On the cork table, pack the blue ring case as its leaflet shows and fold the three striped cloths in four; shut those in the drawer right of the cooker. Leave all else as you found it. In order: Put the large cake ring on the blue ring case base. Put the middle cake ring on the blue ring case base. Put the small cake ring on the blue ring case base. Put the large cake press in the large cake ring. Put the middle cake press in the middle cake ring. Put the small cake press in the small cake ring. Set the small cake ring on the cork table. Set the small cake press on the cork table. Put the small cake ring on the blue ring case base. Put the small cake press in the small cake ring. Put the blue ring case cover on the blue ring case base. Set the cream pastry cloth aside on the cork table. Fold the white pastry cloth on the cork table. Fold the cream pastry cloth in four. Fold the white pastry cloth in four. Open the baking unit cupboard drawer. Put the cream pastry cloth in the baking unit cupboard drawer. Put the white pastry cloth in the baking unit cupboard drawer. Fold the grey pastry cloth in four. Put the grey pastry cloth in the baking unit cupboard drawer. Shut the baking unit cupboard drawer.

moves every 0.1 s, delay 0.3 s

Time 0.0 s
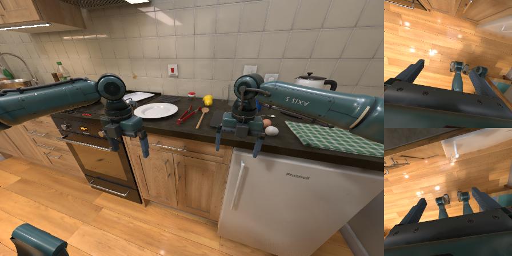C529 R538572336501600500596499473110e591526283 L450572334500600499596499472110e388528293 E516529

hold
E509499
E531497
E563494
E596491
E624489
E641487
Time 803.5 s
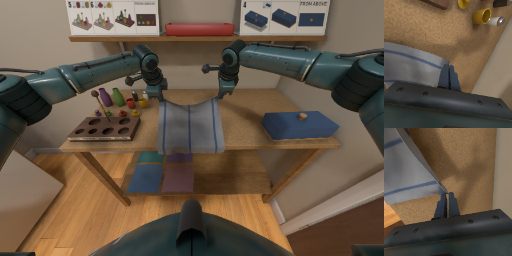C542 R534573388500589545500455589006e582524305 L466576384500589545501455589002e414532304 E500541

R500521513505500500500 L500519513504500500500
R500521511504500500500 L500519511504500500500e504509502
R500520511504500500500 L500519509505500500500e502507502
R500518510504500500500 L500517509505500500500
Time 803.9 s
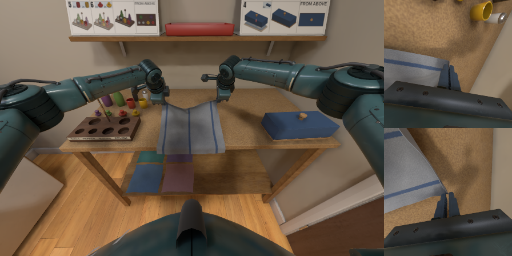C542 R534583396500585552500448585006e579529307 L466585391500585552501448585002e416537306 E500541

R500516509504500500500 L500516509504500500500
R500514508503500500500 L501512508503500500500
R501512507502500500500 L500510506
R501510506502500500500 L500508505502500500500
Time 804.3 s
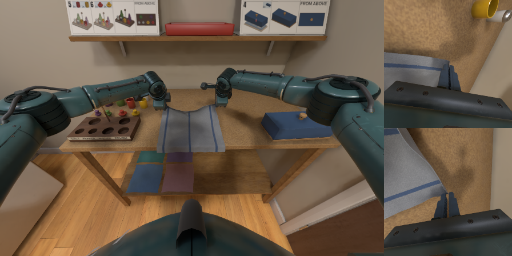C542 R534592401500582558500442582006e577536308 L466593396500582558501442582002e418542306 E500541

R500508505502500500500 L499507506
R499507505 L500507506502500500500
R500506505501500500500 L500506505502499500500
R500504503 L500504503
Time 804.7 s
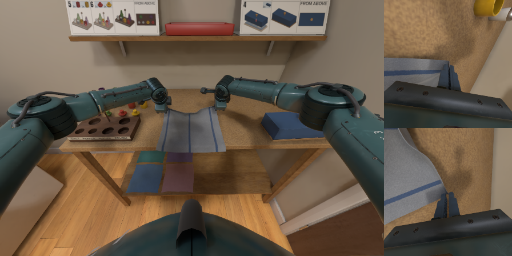C542 R534596404500580560500440580006e575538309 L466597398500580560501440580002e420544307 E500541

R500501501501500500500 L500501501
hold
hold
hold
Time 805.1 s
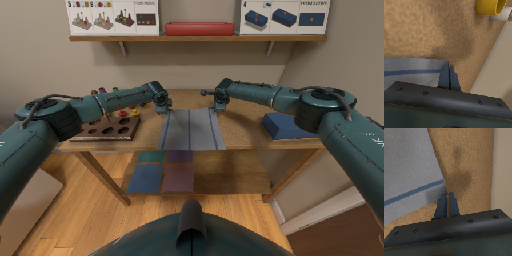C542 R534599406500579561500439579006e573540309 L466600400500579561500439579002e421546307 E500541

hold
R501500501
hold
L500500501
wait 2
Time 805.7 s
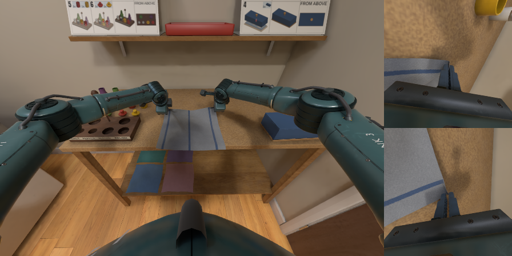C542 R534599406500579562500438579006e573540309 L466600400500579562500438579002e421546307 E500541

hold
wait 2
R501486493498500500500e506488498 L500488495498500500500
R501473486496500500500e512477496 L500477490496501500500
R502467482495500500500 L500472487496501499500
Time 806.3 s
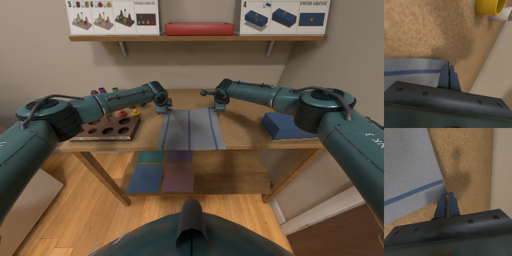C542 R534599406500579562500438579006e573540309 L466600400500579562500438579002e421546307 E500541

R502471481495500500500 L500476485495500500500
R502474479495500500500 L499478483495500500500
R502476476495500500495 L499479481496500500500e490484496
R501484480496500500500 L499486484497500500500
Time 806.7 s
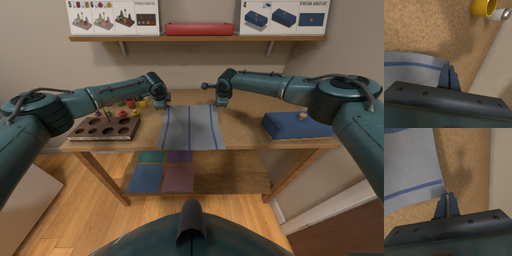C542 R535588400500582557500443582005e577533308 L466591396501582558501442582002e419542307 E500541

L499494492
R500499499 L500500498499500500500
L500501500
hold
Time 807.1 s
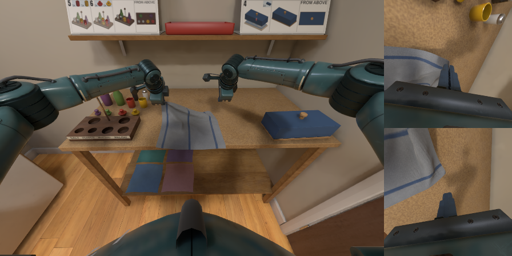C541 R535579392500585552500448585000e584526305 L466583389500585553501447585002e415535305 E500541

L500500500
hold
R500500500
hold
L500500499
L500500498 B502500500
L500500496 B504500500
L500500494 B507500500
